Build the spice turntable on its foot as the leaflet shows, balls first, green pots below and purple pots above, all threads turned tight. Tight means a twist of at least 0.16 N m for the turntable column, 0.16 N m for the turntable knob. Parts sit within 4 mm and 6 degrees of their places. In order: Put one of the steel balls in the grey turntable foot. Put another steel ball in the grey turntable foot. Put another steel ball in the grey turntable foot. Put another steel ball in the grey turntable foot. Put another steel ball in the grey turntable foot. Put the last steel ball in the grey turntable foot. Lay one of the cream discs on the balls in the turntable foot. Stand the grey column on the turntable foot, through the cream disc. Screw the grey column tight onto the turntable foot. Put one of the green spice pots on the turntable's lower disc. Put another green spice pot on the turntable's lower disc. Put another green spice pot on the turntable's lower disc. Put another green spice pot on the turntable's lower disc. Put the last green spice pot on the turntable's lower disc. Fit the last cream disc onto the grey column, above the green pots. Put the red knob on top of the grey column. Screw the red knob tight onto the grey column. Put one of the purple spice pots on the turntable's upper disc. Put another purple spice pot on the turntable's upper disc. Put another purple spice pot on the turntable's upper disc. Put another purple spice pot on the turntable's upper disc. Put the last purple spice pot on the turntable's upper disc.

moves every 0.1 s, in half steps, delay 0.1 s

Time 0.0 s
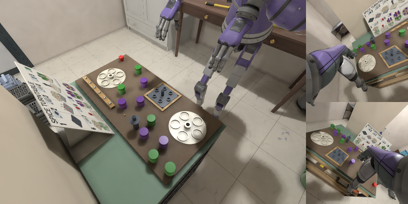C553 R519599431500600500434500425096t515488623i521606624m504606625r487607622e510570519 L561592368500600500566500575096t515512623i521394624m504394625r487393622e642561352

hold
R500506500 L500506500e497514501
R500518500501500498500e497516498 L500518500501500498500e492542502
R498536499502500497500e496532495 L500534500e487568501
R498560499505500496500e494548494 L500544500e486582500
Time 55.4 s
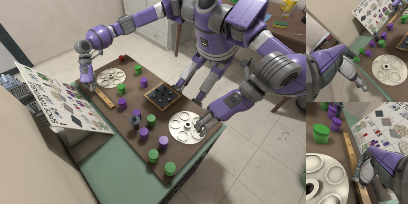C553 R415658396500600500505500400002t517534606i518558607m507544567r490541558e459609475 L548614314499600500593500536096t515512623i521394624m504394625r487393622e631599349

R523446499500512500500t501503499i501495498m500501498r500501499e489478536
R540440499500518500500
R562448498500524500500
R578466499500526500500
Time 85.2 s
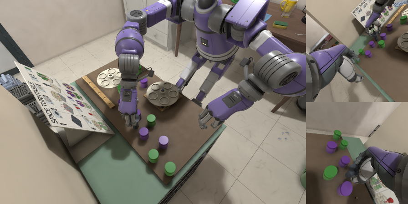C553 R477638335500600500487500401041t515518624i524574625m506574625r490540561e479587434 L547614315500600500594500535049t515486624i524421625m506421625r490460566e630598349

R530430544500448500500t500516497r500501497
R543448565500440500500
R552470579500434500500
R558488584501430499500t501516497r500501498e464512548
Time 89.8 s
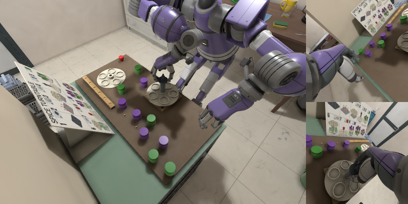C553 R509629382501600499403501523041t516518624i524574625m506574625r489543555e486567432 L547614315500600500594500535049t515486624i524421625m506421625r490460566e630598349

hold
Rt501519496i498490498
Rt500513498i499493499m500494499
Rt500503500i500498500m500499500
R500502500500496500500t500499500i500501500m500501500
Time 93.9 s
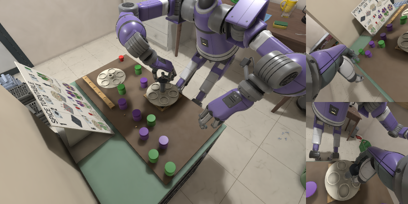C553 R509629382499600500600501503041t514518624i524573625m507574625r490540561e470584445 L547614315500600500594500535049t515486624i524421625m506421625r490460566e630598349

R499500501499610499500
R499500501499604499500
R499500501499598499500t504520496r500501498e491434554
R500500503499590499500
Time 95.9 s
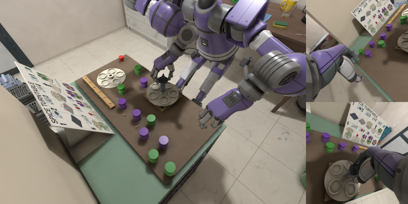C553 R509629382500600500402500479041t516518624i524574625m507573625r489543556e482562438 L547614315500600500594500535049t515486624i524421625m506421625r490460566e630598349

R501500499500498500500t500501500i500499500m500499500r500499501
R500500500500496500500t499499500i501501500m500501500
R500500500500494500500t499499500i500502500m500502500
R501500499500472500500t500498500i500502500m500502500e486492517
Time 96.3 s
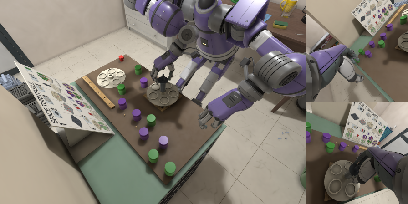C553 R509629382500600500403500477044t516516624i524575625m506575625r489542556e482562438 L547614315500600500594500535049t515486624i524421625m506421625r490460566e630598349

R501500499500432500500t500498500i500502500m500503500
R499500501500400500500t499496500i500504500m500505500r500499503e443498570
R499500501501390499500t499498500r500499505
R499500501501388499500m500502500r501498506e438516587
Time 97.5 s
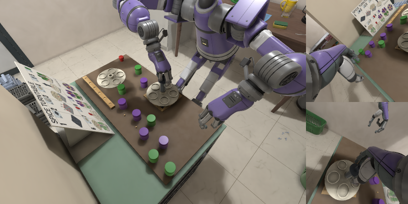C553 R509629382499600501554501416052t515513624i524580625m506580625r490540566e461572467 L547614315500600500594500535049t515486624i524421625m506421625r490460566e630598349

R500502500500404500500
R500502500501394499500
R500500500500392500500
R501500499500388500500e552514409
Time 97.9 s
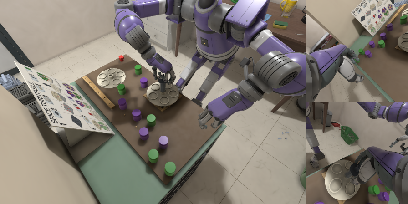C553 R509629382500600500596500473052t515513624i524580625m506580625r490540566e463585457 L547614315500600500594500535049t515486624i524421625m506421625r490460566e630598349

R501500499501388501500t500501500i500499500m500499500
R500500500500386503500t500505500i500495500m500495500
R500500500500388503500e575478417
R500500500500416503500t500505500i500495500m500495500e556470446
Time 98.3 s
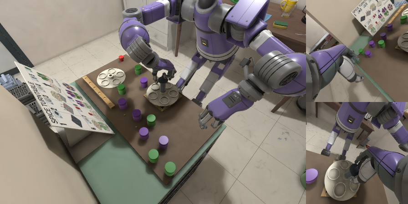C553 R509629382501600499586500552047t515516625i524578625m506578625r490540566e475587439 L547614315500600500594500535049t515486624i524421625m506421625r490460566e630598349

R500500500502456504500t499499500i500495500m500495500
R499500501502484504500t499499500i500495500m500495500
R500500500500498503500t500506499i499498499m500498499
R499500499500516503500t501515498i499496499m500496498r500500498
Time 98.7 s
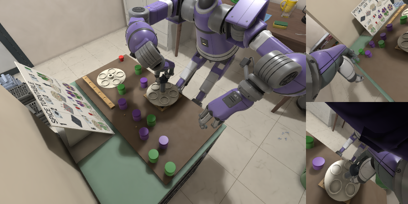C553 R509629382500600500566500575044t515515625i524574626m506574626r490540566e483584431 L547614315500600500594500535049t515486624i524421625m506421625r490460566e630598349

R499502499500538500500t501522495i499493498m500493497r500500497e475500524
R499500499500568500500t501519496
R499500501500592500500t501519496i499490498m500490497r500500497
R499500501500604500500r500500497
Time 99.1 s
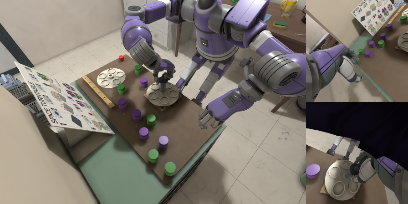C553 R509629382499600500588501547041t515519624i524575625m507575625r490540563e478584436 L547614315500600500594500535049t515486624i524421625m506421625r490460566e630599349

R500500500500610500500t502518497e437496589
R500500500499610499500r500500497
R499500501499610499500e455474587
R499500501499604499500t503519496m499490498r500501497
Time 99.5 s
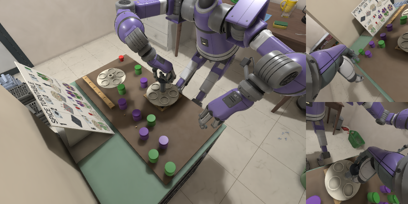C553 R509629382499600500596501471041t515518624i524574625m507575625r490540560e465583453 L547614315500600500594500535049t515486624i524421625m506421625r490460566e630598349

R500500500499600499500e482442563
R500500500499594499500
R499500501500586500500r500501499
R499500501500580500500
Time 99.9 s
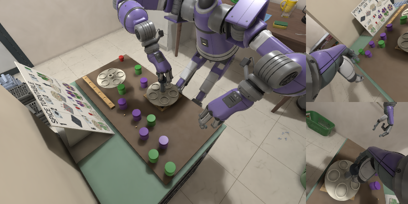C553 R509629382500600501553501415041t515519624i524574625m506574625r490541557e461572466 L547614315500600500594500535049t515486624i524421625m506421625r490460566e630598349

R501500501500580500500e511472494
R501500501499586501500r500501499e502516480
R500500500499594501500
R499500499499600501500
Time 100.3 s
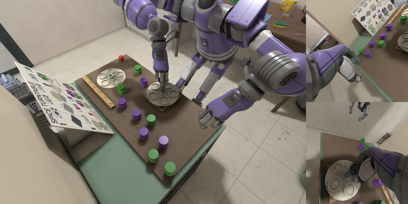C553 R509629382501600501495501400041t515519624i524574625m506574625r490542556e463567465 L547614315500600500594500535049t515486624i524421625m506421625r490460566e630598349

R500500500500606503500
R500500500501608501500e554482416
R500500500501610501500
R500500500500610503500e572482417
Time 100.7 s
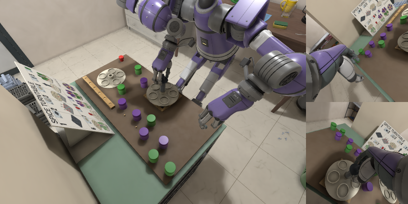C553 R509629382502600500427502432041t516518624i524574625m506574625r490543556e470565451 L547614315500600500594500535049t515486624i524421625m506421625r490460566e630598349

R500500500502594504500
R500500500502556504500e542490460
R500500500501520501500
hold
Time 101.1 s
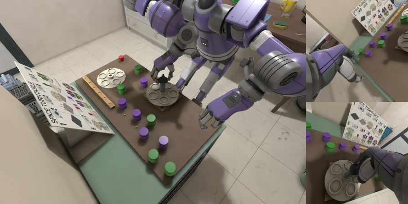C553 R509629382500600500402500479041t516518624i524574625m506574625r490543556e481562438 L547614315500600500594500535049t515486624i524421625m506421625r490460566e630598349

hold
Rt501513498i499493499m500494498
R500500500500498500500t500503500i500498500m500498500
R500500500500494500500t500499500i500501500m500501500
R500500500500484500500t500499500i500502500m500501500
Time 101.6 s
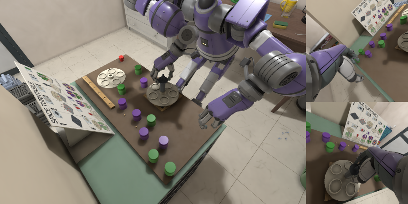C553 R509629382501600500402501478042t516517625i524575625m506575625r490543556e482562438 L547614315500600500594500535049t515486624i524421625m506421625r490460566e630598349

R500500500500450500500t500498500i500502500m500502500
R500500500500412500500t500498500i500502500m500503500
R500500500499392499500t499496500i500504500m500504500e438504579
R500500500499386499500i500503500r500499502
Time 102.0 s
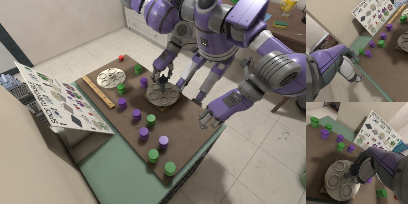C553 R509629382500600501421501438047t516515625i524577625m506578625r490543556e476562444 L547614315500600500594500535049t515486624i524421625m506421625r490460566e630598349

R500498500500386500500t499498500r500499505e441522587
R499500501500390500500r500499506
R499500501499398499500t500501500r500499506e470512562
R499500499500408497500t500501500r500499505
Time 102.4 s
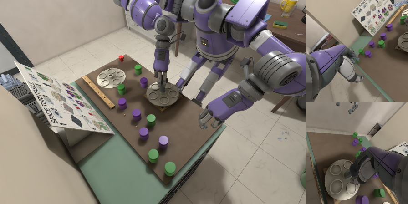C553 R509629382499600501490501400052t515512625i524580625m506580625r490541561e464566461 L547614315500600500594500535049t515486624i524421625m506421625r490460566e630598349

R500498497500418497500r500499504
R500500497500418497500
R499500499499420499500e486568495
R499500499499414499500
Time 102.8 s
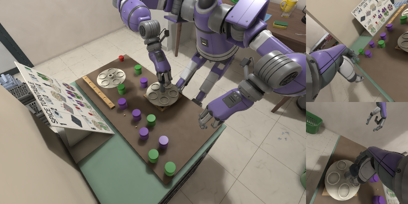C553 R509629382499600501549501413052t515513625i524580625m506580625r490540566e461571466 L547614315500600500594500535049t515486624i524421625m506421625r490460566e630598349

R499502501500408500500
R500500500500398500500
R501500499500392500500e535534421
R501502499500386500500
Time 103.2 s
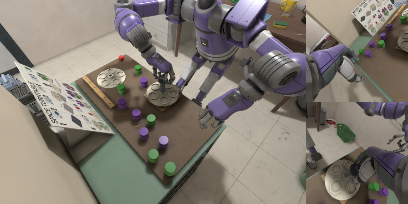C553 R509629382499600500594500465052t515513625i524580625m506580625r490540566e462584459 L547614315500600500594500535049t515486624i524421625m506421625r490460566e630599349

R500502500501388501500e559506407
R500502500501386501500t500505500i500496500m501495500
R501500499500388503500i500495500e573484415
R503500500500404503500t500505500m500495500e564468437
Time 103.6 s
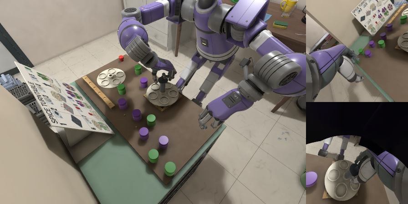C553 R509629382501600499590499544047t515515625i524578625m506578625r490540566e473587440 L547614315500600500594500535049t515486624i524421625m506421625r490460566e630598349

R500498500502440504500t499500500i500495500m500495500
R497500500502472504500i499500500m500495500
Rt499502500i499500500m500499500
R497500500500508503500t500510499i499497500m500497499r500500499
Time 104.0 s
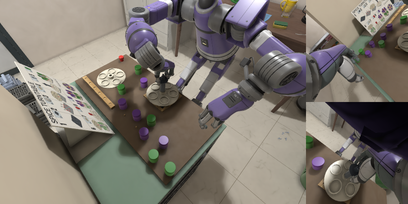C553 R509629382501600500566500575044t515515625i524575625m506574626r490540566e483584431 L547614315500600500594500535049t515486624i524421625m506421625r490460566e630598349

R499500499500530503500t501517497i500492499m500493498r500500497
R499500499500556500500t502520496i499490498m500490497e464502532
R499502501500582500500t502518496r500500497
R499500501499600501500t502519496i499489498m499488497r500500497
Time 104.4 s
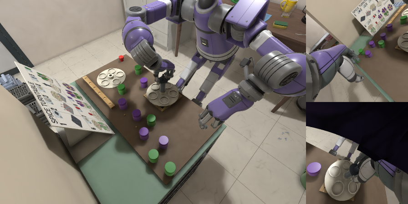C553 R509629382500600500585500553041t515518624i524575625m507574626r490540563e479584435 L547614315500600500594500535049t515486624i524421625m506421625r490460566e630598349

R499500501500608500500
R499500501499610499500r500500497e440494591
R497500500499610499500t503520496m500489497r500501497
R499500501499606499500e463464581
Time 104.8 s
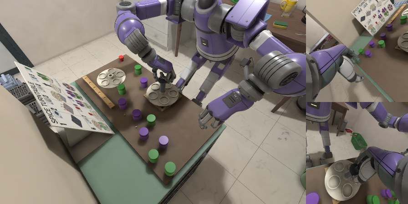C553 R509629382499600500598501478040t515518624i524574625m506574626r490540560e466584451 L547614315500600500594500535049t515486624i524421625m506421625r490460566e630598349

R499500501500604500500
R499500501500598500500r500501498
R500500500499588499500e503430532
R500500503499582499500
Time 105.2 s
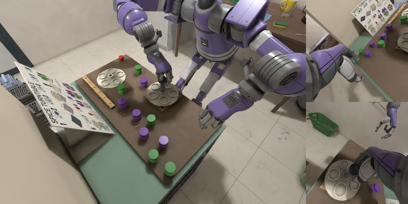C553 R509629382500600501558501419041t515518624i524574625m506574625r490542557e461575465 L547614315500600500594500535049t515486624i524421625m506421625r490460566e630599349

R501500501500578500500i498490498r500501499e511456502
R501502501501582501500e504508484
R501502501500590503500e503522470
R500500500499598501500
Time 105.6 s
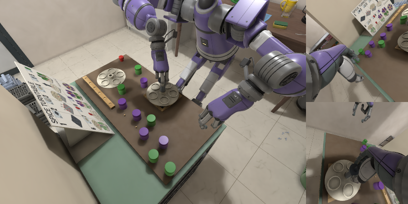C553 R509629382501600501503501400041t515518624i524574625m506574625r490543556e462567466 L547614315500600500594500535049t515486624i524421625m506421625r490460566e630599349

R501500501499604501500
R503500500501608501500e554474416
R501500499501610501500
R503500500501610501500e569480414
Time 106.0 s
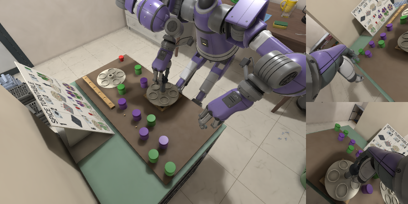C553 R509629382502600500433501425041t515518624i524574625m506574625r490543556e469566453 L547614315500600500594500535049t515486624i524421625m506421625r490460566e630599349

R503500500500608503500e569484422
R503500500502574504500
hold
R500500500501506501500
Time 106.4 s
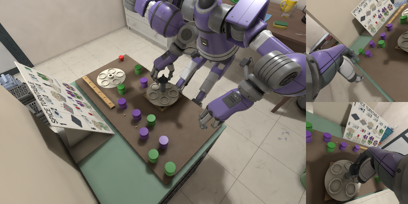C553 R509629382501600500402501479041t515518624i524574625m506573625r490543556e481563439 L547614315500600500594500535049t515486624i524421625m506421625r490460566e630598349

hold
hold
Rt502513498i499493499m500493498
R500500500500498500500t500503500i500498500m500498500
R500500500500494500500t500499500i500501500m500501500
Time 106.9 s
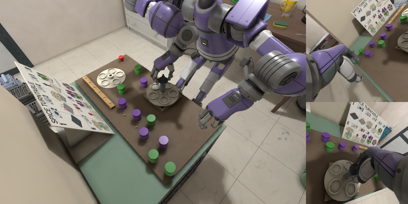C553 R509629382500600500402500479041t515518625i524574625m506574625r490543556e481564438 L547614315500600500594500535049t515486624i524421625m506421625r490460566e630598349

R501500499500484500500t500499500i500501500m500501500
R501500499500448500500t500498500i500502500m500502500
R500500500500412500500t500498500i500502500m500502500e448496561
R499500501499394499500t500496500i500505500m500505500r500499502
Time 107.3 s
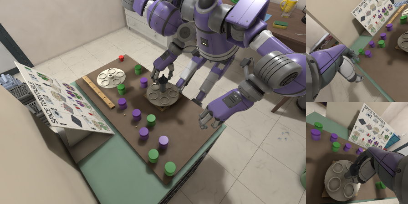C553 R509629382500600501411500455046t515515625i524577625m506576626r490543556e478563441 L547614315500600500594500535049t515486624i524421625m506421625r490460566e630598349

R499500501500388497500t500497500r500499505e437512589
R500500500501386499500t500499500i500502500r500499505
R500500500500390500500r500499505e455526575
R500500500499398499500r500499505e467512565
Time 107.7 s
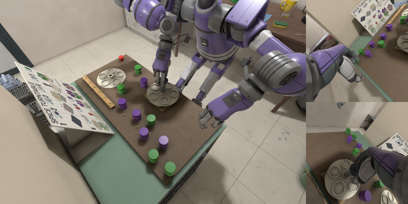C553 R509630382500600502471502404053t515513625i524581625m506581626r490542560e466565457 L547614315500600500594500535049t515486624i524421625m506421625r490460566e630598349

R497500500497410497500r500499505
R499498499499416499500
R499500499500416497500e489536506
R499500499500418497500e494540492
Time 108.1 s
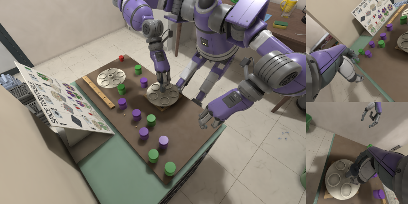C553 R509629382499600501537501407052t515513625i524580625m506581626r490540566e461569467 L547614315500600500594500535049t515486624i524421625m506421625r490460566e630598349

R499500499499412499500
R500500500500404500500
R500502500500398500500e519552438
R501502499500394500500
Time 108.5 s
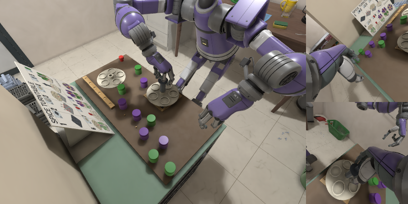C553 R509629382500600500586500449052t515513625i524580625m506581626r490540566e461580462 L547614315500600500594500535049t515486624i524421625m506421625r490460566e630598349

R501500499500388500500e548518411
R500500500501386501500
R500500500500388503500t500505500i500495500m501494500
R500502500500388503500e575492414
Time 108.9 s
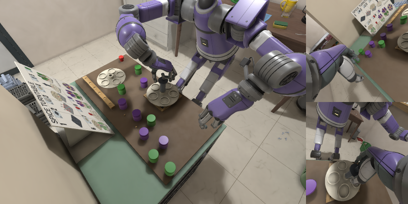C553 R509629382501600499596500527052t515513625i524580625m506581626r490540566e470585445 L547614315500600500594500535049t515486624i524421625m506421625r490460566e630598349

R500500500500406503500t500505500i500495500m500494500e564480434
R500498500502442504500t499499500i500495500m500494500e543474463
R500500500502476504500i500495500m500499500
Rt499503499i500499500m500498499
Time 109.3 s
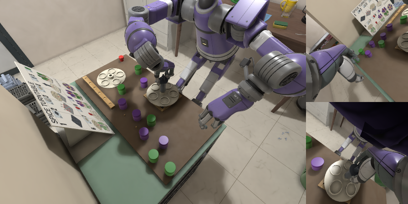C553 R509629382501600500568500574044t516515625i524574626m506574626r490540566e482583432 L547614315500600500594500535049t515486624i524421625m506421625r490460566e630598349

R497502500500510503500t500512498i499497499m500496498r500500499
R497500500500532503500t501519497i499494499m500492498r500500497
R499500501500558500500t502521496i499491498m500490497e460500537
R500500500500584500500r500500497
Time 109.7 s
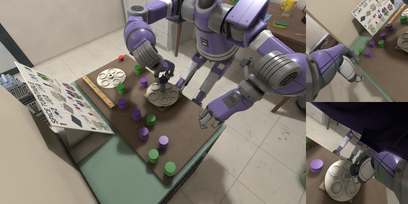C553 R509629382499600500577501564042t515517624i524574625m507574626r490541564e481583433 L547614315500600500594500535049t515486624i524421625m506421625r490460566e630598349

R500500500500602500500i499490498m499489497r500500497
R497500500500608500500
R497500500500612500500r500500497e441486593
R499500501499610499500
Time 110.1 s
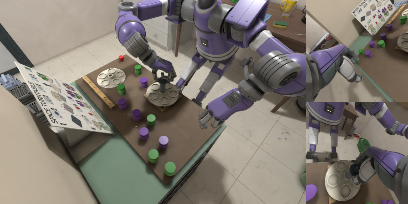C553 R509630382499600501600501497041t515517624i524573625m506574625r490541561e469583447 L547614315500600500594500535049t515486624i524421625m506421625r490460566e630599349

R499500501499608499500t503520496r500501497
R499500501499598499500e481446564
R500500500500592500500
R500500503500584500500r500501498
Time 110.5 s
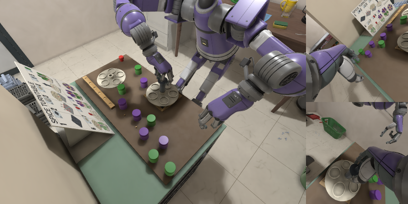C553 R509630382500600501570501429041t515517624i524573625m506574625r490541558e461575463 L547614315500600500594500535049t515486624i524421625m506421625r490460566e630598349

R500500503499576501500
R500500503499574501500
R500502503500576500500e511480491
R500502503500580500500e502520477
